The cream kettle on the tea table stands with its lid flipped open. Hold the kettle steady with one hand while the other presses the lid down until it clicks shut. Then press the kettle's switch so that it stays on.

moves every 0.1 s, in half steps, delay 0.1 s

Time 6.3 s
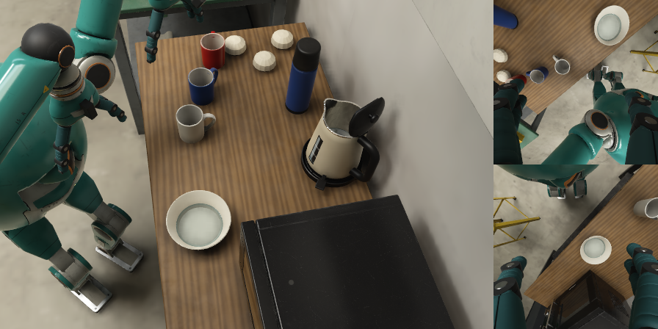C559 R429681374500600499555501583126t500425646i512574647m488574647e391644312 L465667429500600499445499416126t500575645i512426647m488426647e432645486

hold
R500504500e510512497 L500504500
R503516499e528538493 L503516499e509518499
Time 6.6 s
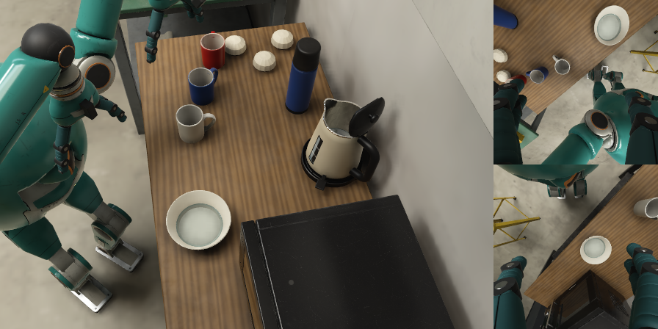C559 R429681374500600499555501583126t500425646i512574647m488574647e391644312 L465667429500600499445499416126t500575645i512426647m488426647e432645486

R503530497499500502500e539562493 L505530498e510532497
R503542499e543576494 L504540499501500503500e504540495
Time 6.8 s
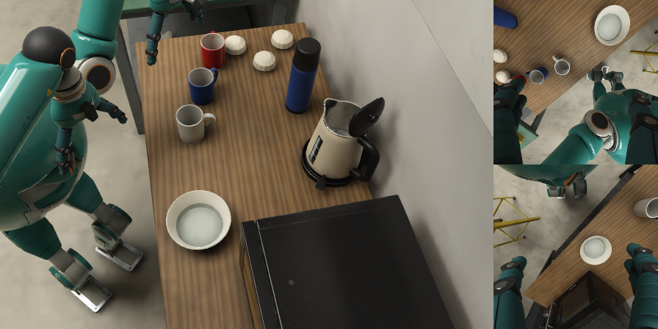C559 R429684374500600499555501583126t500425646i512574647m488574647e394648311 L466669429500600500445500416126t500575645i512426647m488426647e433647486

R502548501e540580495 L500546500e501544498
R500552500500500500500e536578494 L498552499e499546502
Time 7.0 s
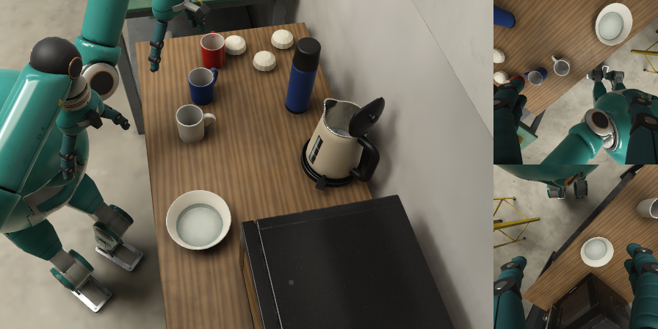C559 R429689374499600499555501583126t500425646i512574647m488574647e399656310 L466674429499600500445499416126t500575645i512426647m488426647e434651485

R500550500e529570496 L500550500e499546504
R500544500e523560500 L500544500e499542502
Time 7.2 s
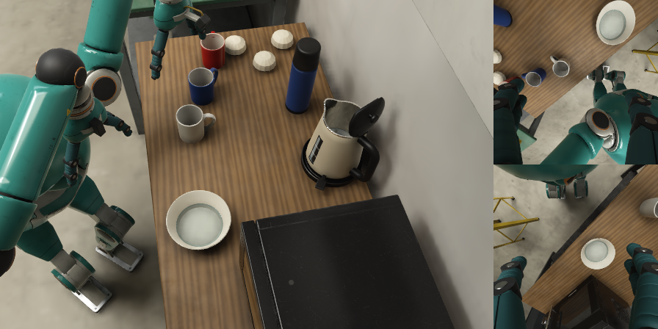C559 R429694374499600500555500583126t500425646i512574647m488574647e403664310 L466680429499600500445499416126t500575645i512426647m488426647e434656486

R500538500e518552502 L500538500e500540500
R500538500e516552502 L498538499e500540500
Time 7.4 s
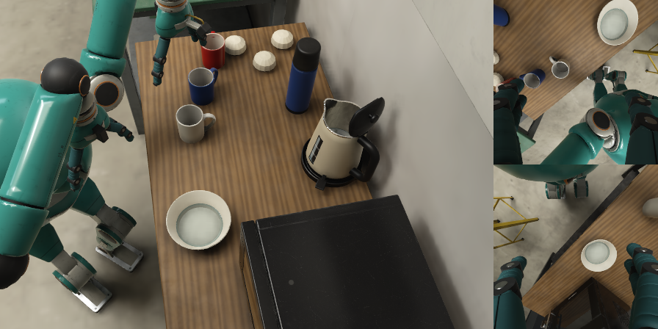C559 R429699374499600500555501583126t500425646i512574647m488574647e405671310 L466685429499600500445499416126t500575645i512426647m488426647e434661486

R498540499e516552502 L497540501e500542500
R499544502e515552499 L499544502e501544503
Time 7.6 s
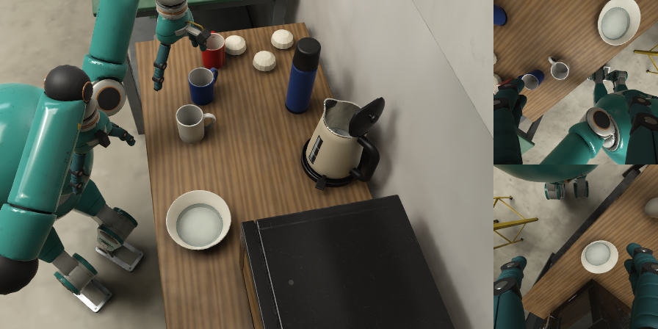C559 R429703374499600500555501583126t500425646i512574647m488574647e407676310 L466689429499600500445499416126t500575645i512426647m488426647e434665486

R499542502e511546500 L500542500e501542503
R500540500e509540499 L500538500e502540501
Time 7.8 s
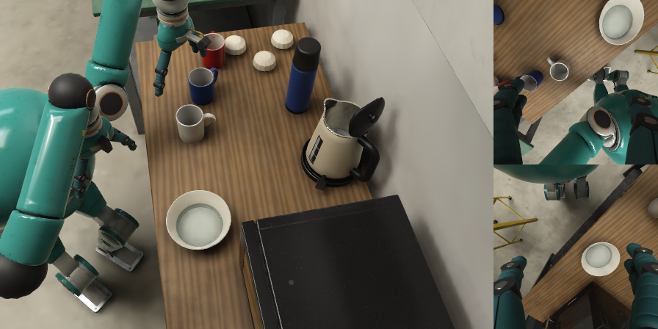C559 R429708374499600500555501583126t500425646i512574647m488574647e409682310 L466694429499600500445499416126t500575645i512426647m488426647e434670486

R500540500e507540498 L500538500e502540501
R500540500e509540499 L500540500e499542502
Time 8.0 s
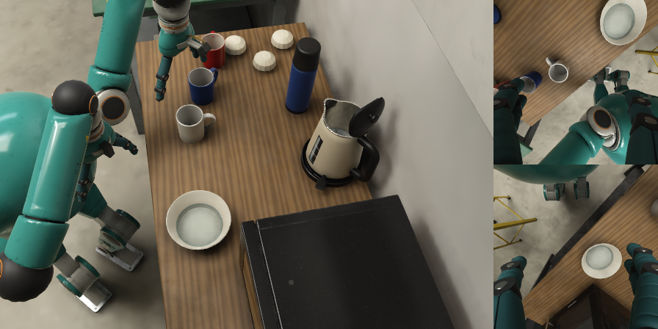C559 R429712374499600500555501583126t500425646i512574647m488574647e410687309 L466698429499600500445499416126t500575645i512426647m488426647e434674486

R500540500e509540499 L499542502e497542501
R498536499e506538500 L499536502499500497500e496540501
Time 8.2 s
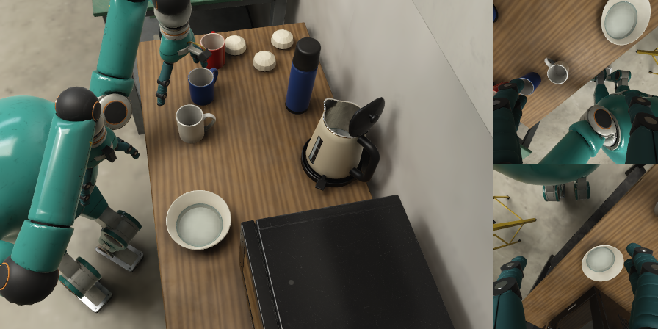C559 R429716374499600500555501583126t500425646i512574647m488574647e411691309 L466702429499600500445499416126t500575645i512426647m488426647e434679486

R497526501e505532504 L497526501e495538496
R497514501498500499500e503518503 L497514501e498522495
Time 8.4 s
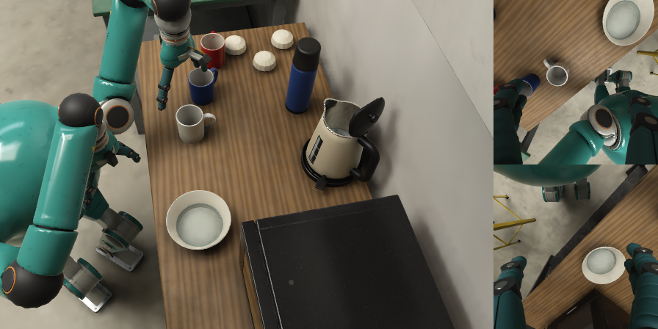C559 R429719374499600500555501583126t500425646i512574647m488574647e411695309 L466705429500600500445499416126t500575645i512426647m488426647e434683486

hold
R499500502
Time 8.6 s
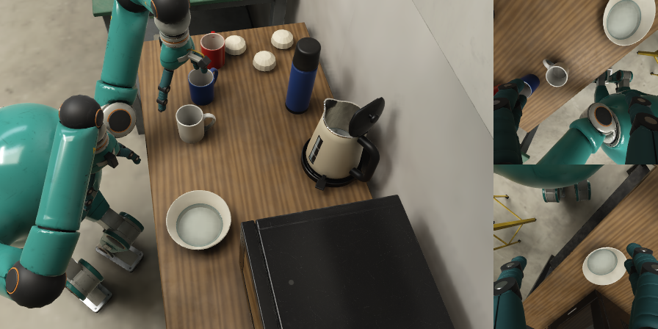C559 R429721374500600499555501583126t500425646i512574647m488574647e412697310 L466707429500600499445500416126t500575645i512426647m488426647e434686486

hold
hold
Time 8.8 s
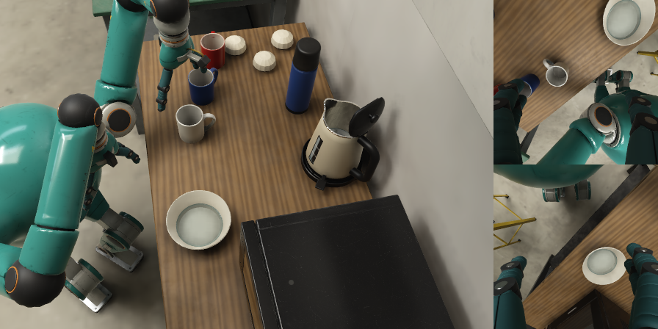C559 R428721374500600499555501583126t500425646i512574647m488574647e412697310 L465707429500600499445500416126t500575645i512426647m488426647e433686486

hold
hold
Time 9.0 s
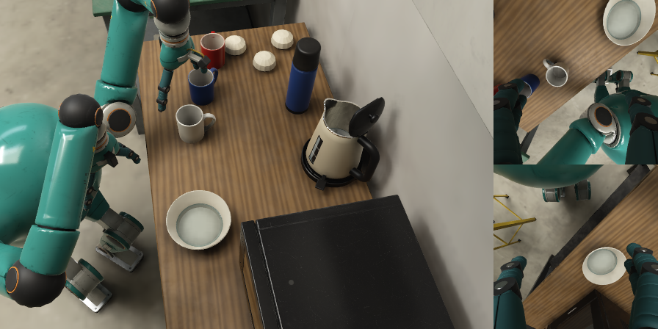C559 R429721374500600499555501583126t500425646i512574647m488574647e412697310 L466707429500600499445500416126t500575645i512426647m488426647e433686486

hold
L500500500
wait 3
R506502502500496494500t500508500i500492500m500492500 L510520512498498495500t500492500i500509500m500509500e522526521
R511504504498492487500t500512500i500488500m500488500e489488496 L525540526495494490500t500488500i500512500m500512500e536550543
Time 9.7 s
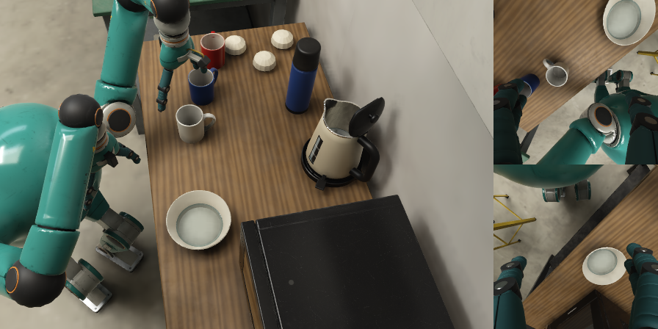C559 R429721374500600499555501583126t500425646i512574647m488574647e412697310 L466707429500600499445499416126t500575645i512426647m488426647e433686486

R518508509497490480500t500511500i500489500m500489500e481480493 L539558539493490485500t500489500i500511500m500511500e533568556
R521508507497488473500t500508499i500490499m500490499e486484493 L548570545492486480500t500491500i500511500m500511500e516574561
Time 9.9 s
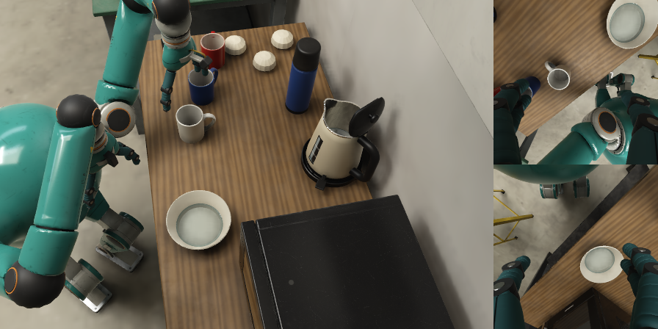C559 R430722374504600498553499585116t500433646i512566647m488566647e411696309 L468711432504600498447500415116t500568646i512434647m488434647e437691490

R523510508497486471500t500507500i500489500m500489500e494496494 L558576540491486478500t500493500i500511500m500511500e501572558
R524510509497486473500t500506500i500489500m500489500 L565574532490484475500t500494500i500511500m500511500e485560548
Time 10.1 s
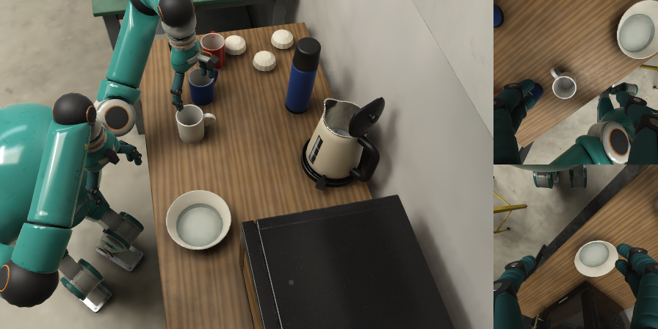C559 R432722375514599498549495587104t500438646i512560647m488560647e409695309 L473718436511599495451501413104t500562646i512440647m488440647e439699497

R523510506497486473500t500506500i500488500m500488500 L571568521490480473500t500494500i500511500m500511500e481546536
R523510506497484473500t500507500i500489500m500489500 L574558512491478471500t500494500i500511500m500511500e479528524
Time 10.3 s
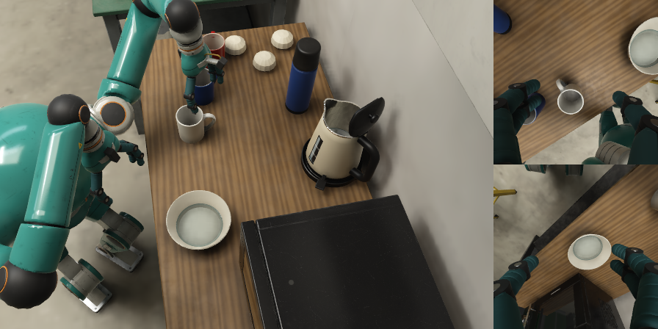C559 R435723376524597497544492590093t500442646i512553647m488553647e409695308 L480726440520598492456501410093t500557646i512448647m488448647e438706502

R523510506497486473500t500508500i500489500m500489500 L578546496494478470500t500493500i500511500m500511500e500520511
R523512508497486473500t500508500i500490500m500490500 L581536482494476470500t500492500i500511500m500511500e528516499
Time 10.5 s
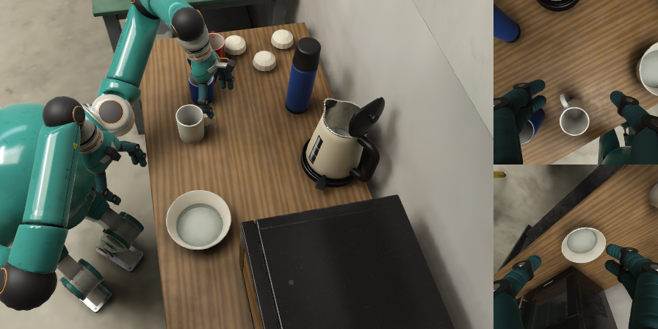C559 R438724377534594498537489592082t500446646i512545647m488545647e409695308 L489733441530595490463502407083t500554646i512454647m488454647e437709505

R524512509497486473500t500509500i500495500m500495500 L583524464493474472500t500491500i500505500m500505500e550508486
R525510507497486473500t500509500i500496500m500496500 L585514452493474472500t500491500i500505500m500505500e567502473
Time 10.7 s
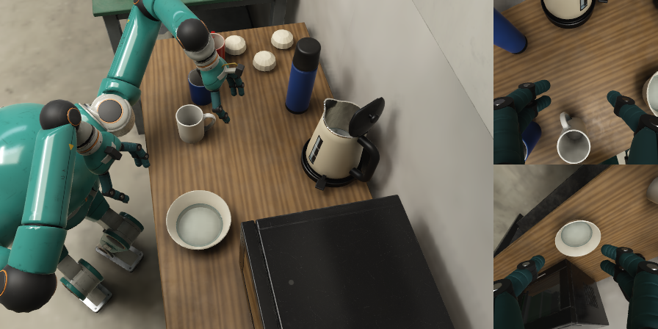C559 R441725378543590499531486594071t500451646i512539647m488539647e409695307 L497737439541591491471504404072t500549646i512461647m488461647e439711505

R523512506497486471500t500509500 L584506443497474473500t500491500i500504500m500504500e593512459
R523512506497484471500t500501500i500496500m500496500e508520488 L582498436499476474500t500490500e620534443
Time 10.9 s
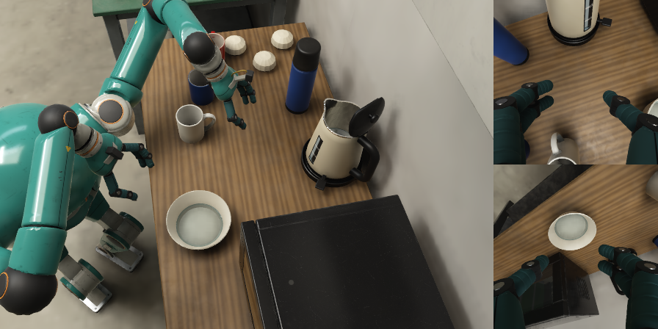C559 R444726379552586500525485596064t500457646i512537647m488537647e409696306 L506738434550586493481503402064t500544646i512463647m488463647e447712502

R523512506497486473500t500510498i500489498m500489498e512524490 L579496435498476476500t500493499i500507499m500507499
R523510506496486475500t500503499i500498499m500498499 L575494438497476478500t500497500i500501500m500501500e634582410
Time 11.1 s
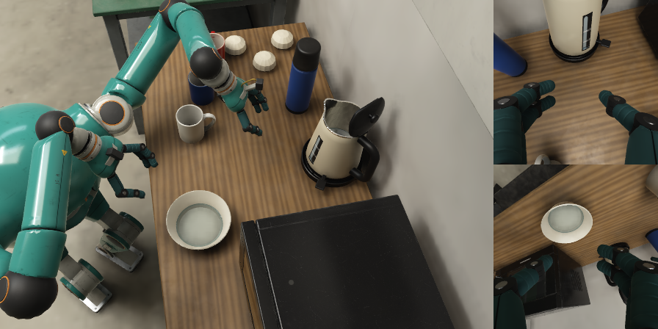C559 R446727380561580502517484597058t500460646i512535647m488535647e410698304 L515738427558581497490504401055t500538646i512466647m488466647e459715496

R523512506496486475500t500502500i500503500m500503500 L576494436499478480500t500499500e612572402
R525510507497486473500i500505501m500505501 L578492430499478478500e583538398
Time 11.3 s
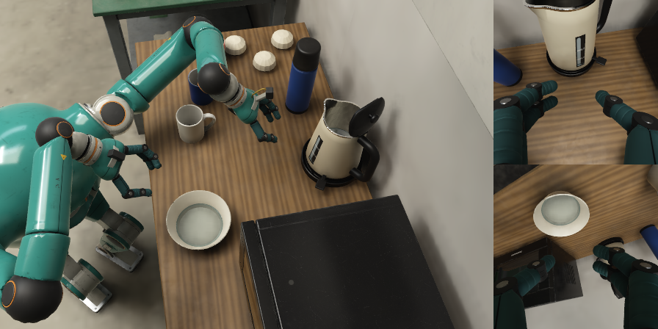C559 R448728380566575504513483598049t500464645i512530646m488530646e411700304 L522738422563578500496503400049t500535646i512468647m488468647e474724487

R525512507497486473500 L578496430502476477500e559512406
R523512506497486473500 L581498433502478477500e544504412
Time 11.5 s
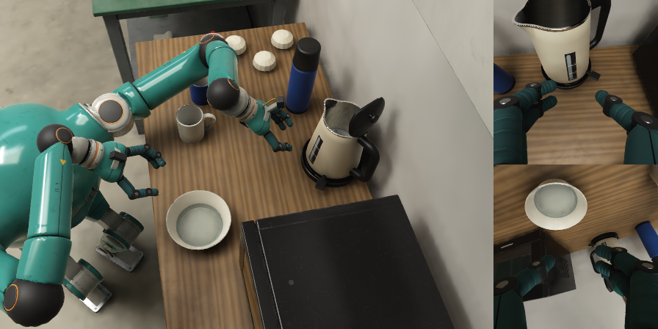C559 R452729381574567508504484599053t500464645i512534646m488534646e411702302 L532737413569572506507502400050t500535646i512467647m488467647e483729476

R523512506497486473500 L584506437504478478500e535500413
R525512507497486473500 L587512440504478478500e528498416
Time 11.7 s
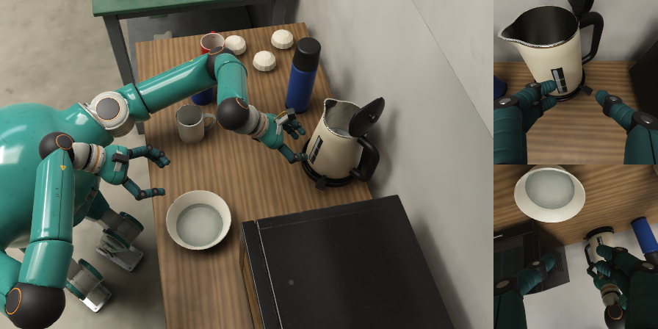C559 R454730382580559511498485599054t500464645i512535647m488535647e412704301 L540736406574566513515502401050t500535646i512467647m488467647e488729466

R523510506497486473500 L583514451503480480500e519496428
R519510507497488478500 L575518463502484482500e513496439
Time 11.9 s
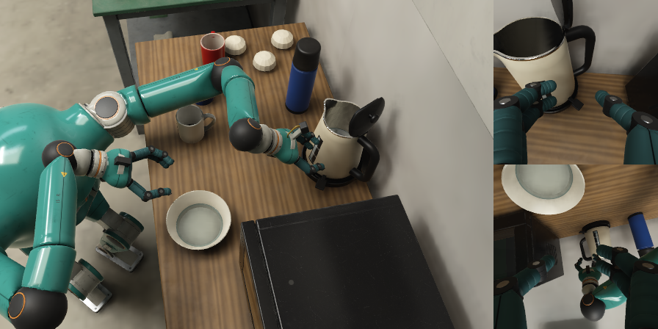C559 R457731383585551514491487599054t500464645i512535647m488535647e412707299 L550737399577560520524502403050t500535646i512467647m488467647e492729456

R515508505498490482500 L561520473502488484500
R514506503498492487500 L547518483502492488500
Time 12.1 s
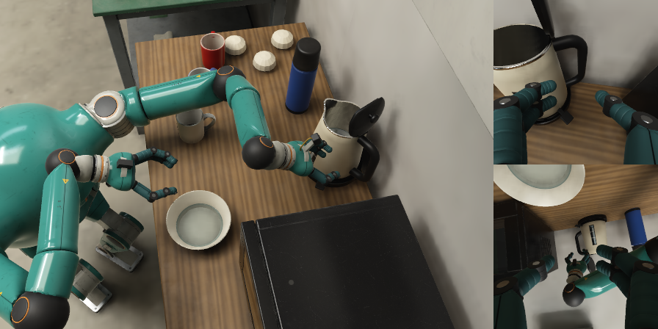C559 R459732384588544518485489598054t500464645i512535647m488535647e413709298 L558739395580555526530501405050t500535646i512467647m488467647e493728449

L528514493502496494500
R502502501
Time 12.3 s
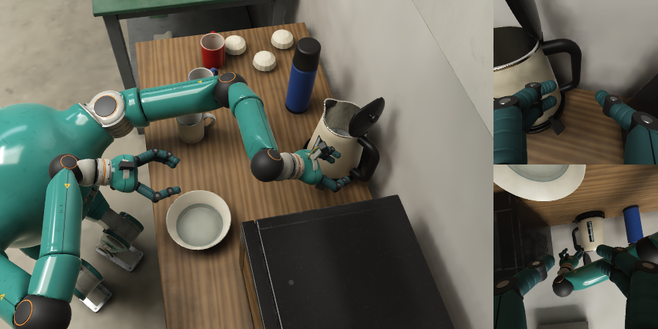C559 R461733384590539520482491598054t500464645i512535647m488535647e413711297 L563741392581551529533500406050t500535646i512467647m488467647e494729445

hold
hold
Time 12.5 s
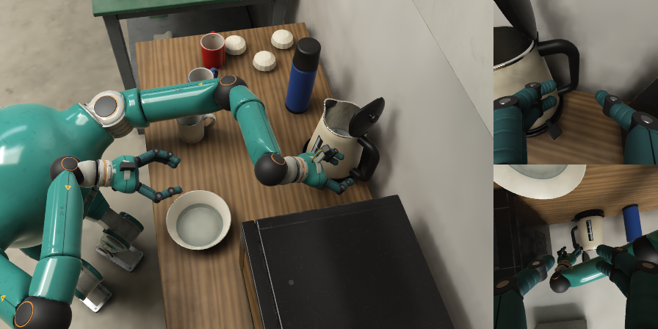C559 R461733384590538521481491598054t500464645i512535647m488535647e413711297 L564741392581550529534500406050t500535646i512467647m488467647e494730444

L525512507500494500500
L550524514500488500500
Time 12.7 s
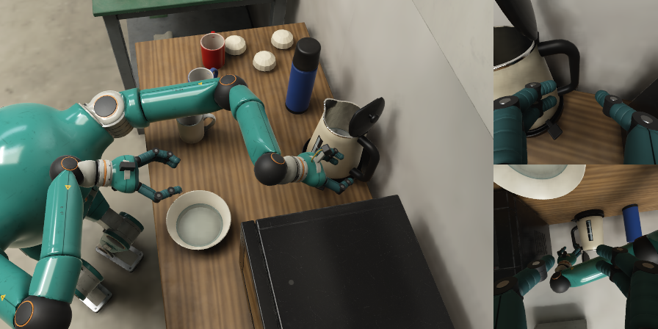C559 R461733384590539521481491598054t500464645i512535647m488535647e413711297 L564741392581550529534500406050t500535646i512467647m488467647e494730444

L571536521500484500500
L580540526501484498500t500495500i500505500m500505500
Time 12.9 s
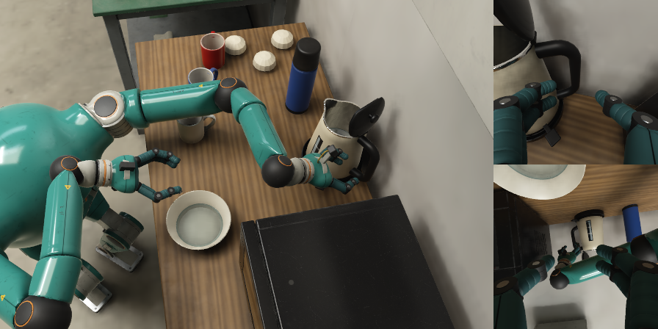C559 R461733384590539521481491598054t500464645i512535647m488535647e413711297 L569744394580550533538500407050t500535646i512467647m488467647e495731442

L573540528501490498500t500494500
L559534525t500494500i500506500m500506500
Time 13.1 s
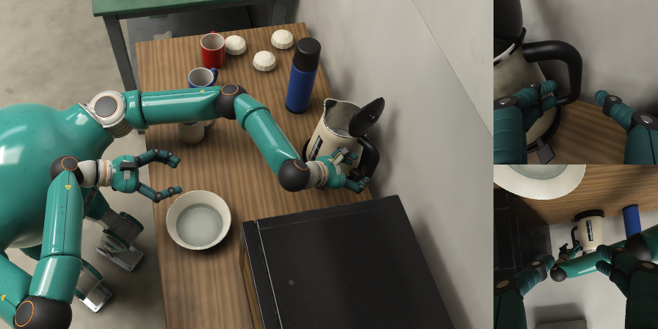C559 R461733384590539521481491598054t500464645i512535647m488535647e413711297 L578748396578550538544501410049t500534646i512468647m488468647e495733438

L541526521498500499500t500494500i500506500m500506500
L527518514t500494500i500506500m500506500
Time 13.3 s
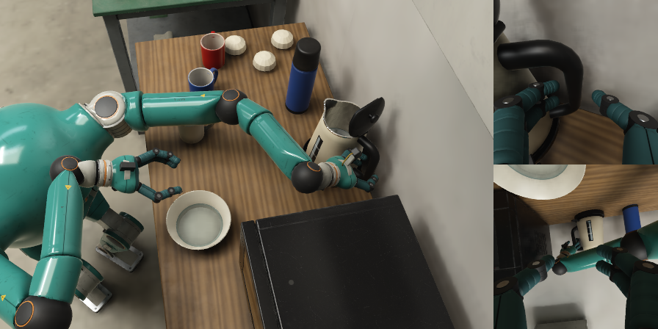C559 R461733384590539521482491598054t500464645i512535647m488535647e413711297 L584752399577550539545501411041t500529646i512472647m488472647e495735436

L514510507t500494500i500506500m500506500
Lt500494500i500506500m500506500
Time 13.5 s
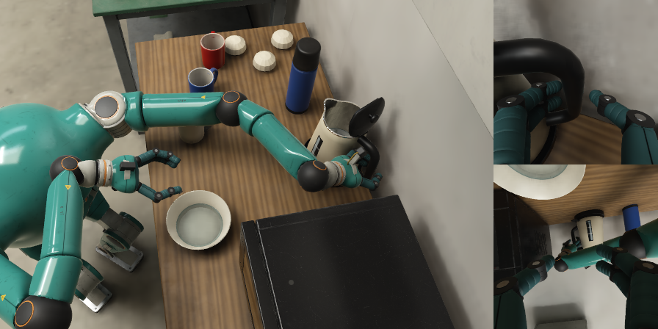C559 R461733384590539521481491598054t500464645i512535647m488535647e413711297 L587754401577550539545500411033t500526646i512475647m488475647e495736436

Lt500494500i500506500m500506500
Lt500494500i500506500m500506500
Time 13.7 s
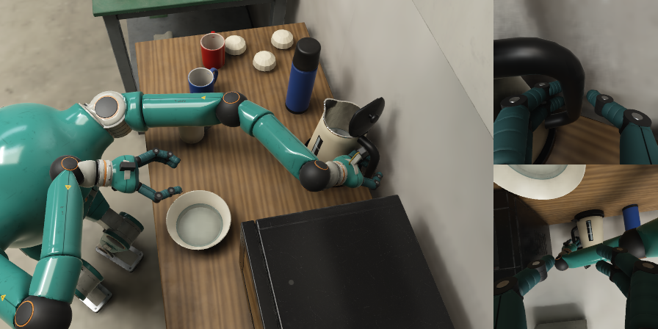C559 R461733384590539521481491598054t500464645i512535647m488535647e413711297 L588754401577550539545500411026t500522646i512479647m488478647e495736436

Lt500494500i500506500m500501500
Lt500494500i500506500m500500499
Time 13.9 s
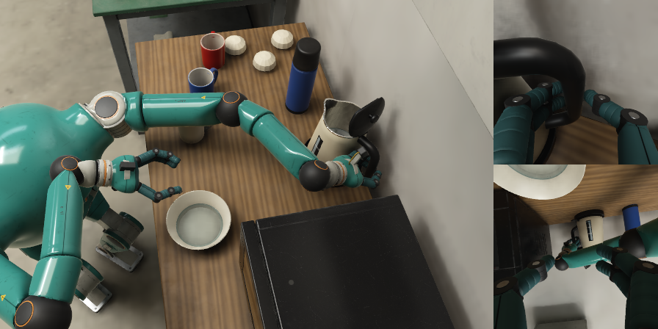C559 R461733384590539521481491598054t500464645i512535647m488535647e413711297 L588754401577550539545500411020t500518646i512482647m488480648e495736436

Lt500494500i500506500
Lt500494498i500505498m500507498
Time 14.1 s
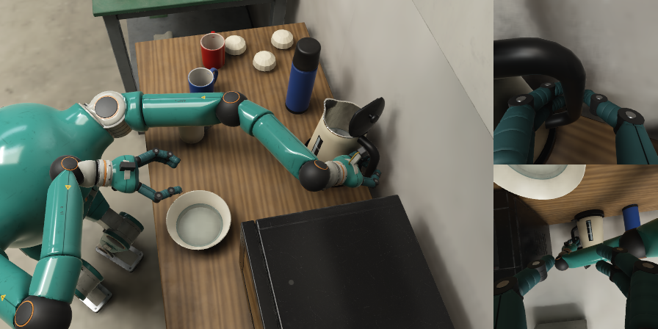C559 R461733384590539521481491598054t500464645i512535647m488535647e413711297 L588754401577550539545500411016t500515646i512485647m488480647e495736436

L498500499t500484492i500512494m500516495
L491500495500502500500t500475485i500520490m500524491
